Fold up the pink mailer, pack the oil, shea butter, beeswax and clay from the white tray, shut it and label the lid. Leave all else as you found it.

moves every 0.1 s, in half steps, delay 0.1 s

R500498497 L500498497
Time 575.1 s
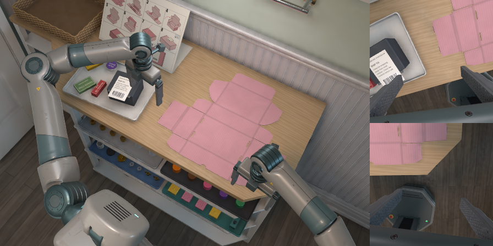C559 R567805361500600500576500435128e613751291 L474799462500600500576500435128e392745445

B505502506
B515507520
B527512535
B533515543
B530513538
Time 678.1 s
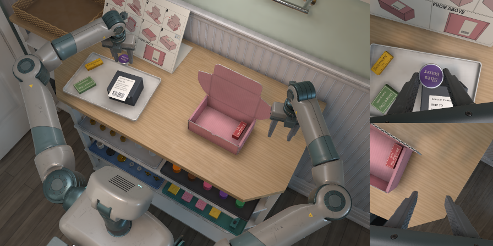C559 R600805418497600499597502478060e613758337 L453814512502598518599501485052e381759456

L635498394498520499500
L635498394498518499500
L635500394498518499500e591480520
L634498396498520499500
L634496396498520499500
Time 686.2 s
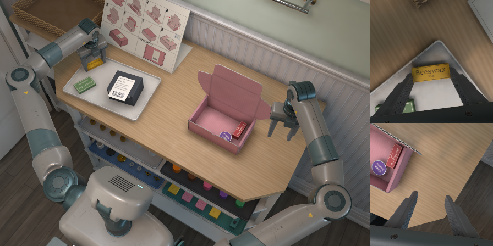C559 R600805418497600499597502478060e613758337 L409840532489598514582501557079e368770451

L501420496
L502448494
hold
hold
hold
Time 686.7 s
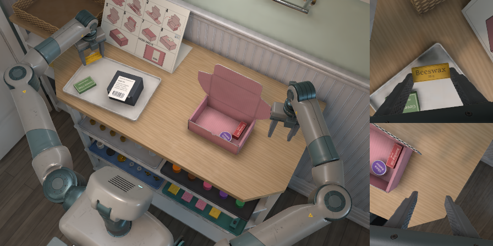C559 R600805418497600499597502478060e613758337 L409829531490598514582500557079e368767451

L500496497
hold
hold
L500496497
L500496497
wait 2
L500442497
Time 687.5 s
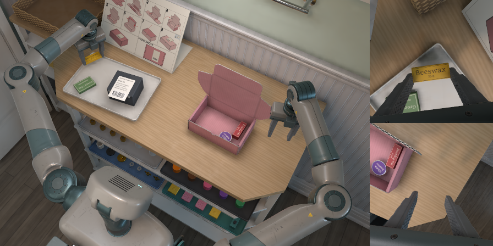C559 R600805418497600499597502478060e613758337 L409829531490598514582501557079e368767451

L506396492e516458501
L541390473501510498500e516454501
L580426444500520500500e514466500
L616468425500530500500
L633488415499534502500
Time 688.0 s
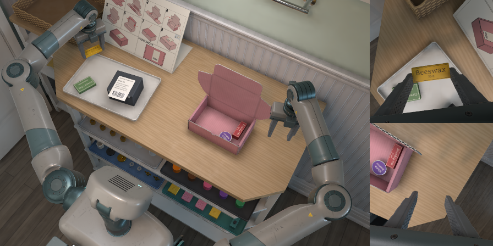C559 R600805418497600499597502478060e613758337 L417814526491598516586500552079e369760451

L639496412500536500500
L642498409498536499500
L643498407498538499500e550488520
L644498405498538499500e562484523
L643498407498538499500e573478524
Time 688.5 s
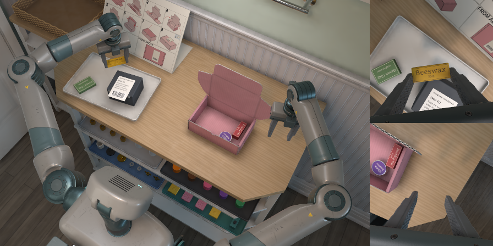C559 R600805418497600499597502478060e613758337 L445813509494598518596500528079e377758454

L643498407498536499500
L643498407498536499500
L643498407498536499500
L641498406498538499500
L640500407498538499500e607484518
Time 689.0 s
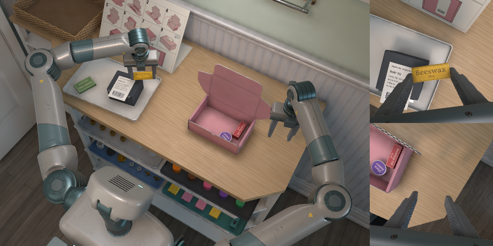C559 R600805418497600499597502478060e613758337 L475813490499598518600501502079e395754459

L640498407498538499500e613480513
L640498407500536500500
L640498407501536498500
L640498407501536498500
L637500405500538497500
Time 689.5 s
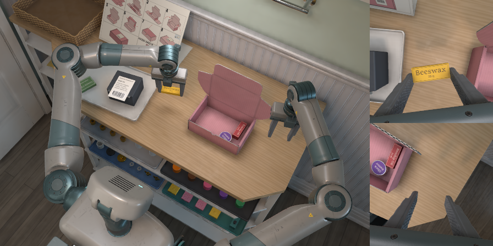C559 R600805418497600499597502478060e613758337 L504813471503598518597501475079e419750460

L635504401498538499500e628496487
L631508396498538499500e627498482
L622514398500536500500e624502476
L595530423501526498500e597518483
L562548456e565530491
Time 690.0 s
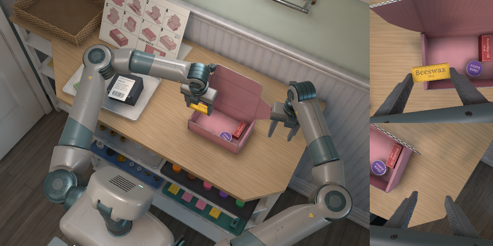C559 R600805418497600499597502478060e613758337 L532815451508598516587501450079e445750457

L527566482500506497500e530540502
L503578495
L492580497
L490574498
L492564497
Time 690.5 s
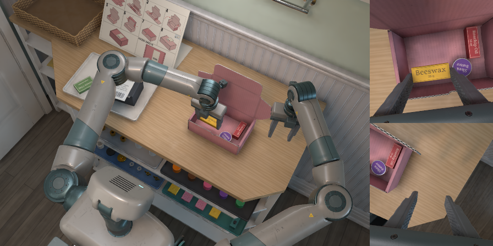C559 R600805418497600499597502478060e613758337 L537830447509598515585500447079e448758458

L494554498
L496542499
L497530498
L498516499
hold
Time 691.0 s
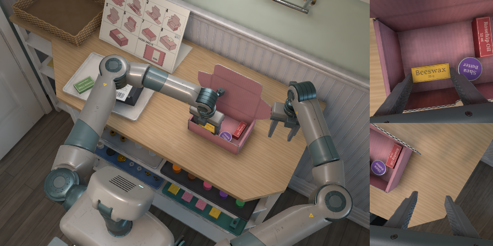C559 R600805418497600499597503478060e613758337 L537840447509598515585500447079e449764459

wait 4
L496500502
L496502502
hold
hold
L497502500500500500510
L497502500500500500506
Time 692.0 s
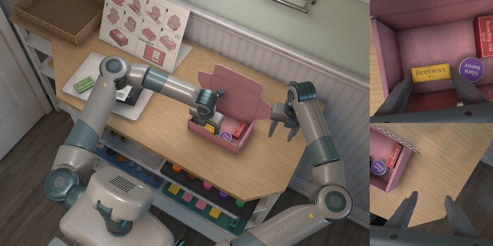C559 R600805418497600499597503478060e613758337 L536840447509598515585500447080e449764459

hold
hold
L497478498
L497440498
L500398497
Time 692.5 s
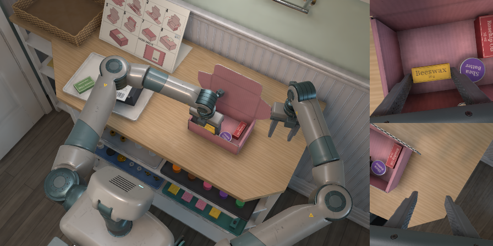C559 R600805418497600499597503478060e613758337 L536840447509598515585500447085e448762459

L505366496
L488368511500494500500
L447402541500484500500e448448501
L405442573500474500500e410470513
L376468591500468500500
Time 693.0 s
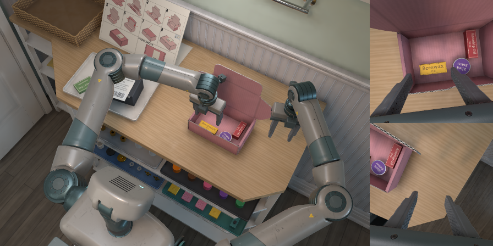C559 R600805418497600499597503478060e613758337 L533817451508598516587500451085e441750458

L362480589500464500503
L354488576500462500500
L349494563500462500500
L345498555499462502500e366510499
L343498554499462502504e366510492
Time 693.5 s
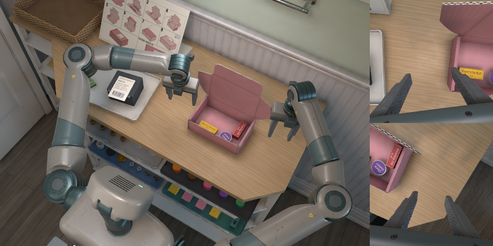C559 R600805418497600499597503478060e613758337 L504813468505598518597499475088e412751461

L344498552499462502500e371512486
L344498552499460502500e374516481
L344500552500460503500
L344498552500462503505
L346498553502462501500
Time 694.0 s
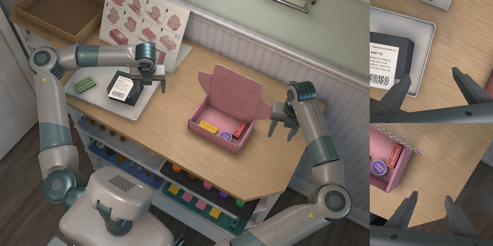C559 R600805418497600499597502478060e613758337 L471814479500598518600500503097e385755456

L344498552500462500500
L344498552500462500500e398528458
L344498552499462502504e409522456
L345498551500462503500
L345498551500460503500
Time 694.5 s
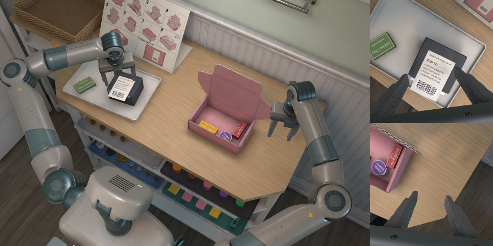C559 R600805418497600499597502478060e613758337 L439814491495599516595500530101e362760447

L347500552502460501500
L347506555502460501500
L350520554502462501500
L372524547500468503503
L419518529
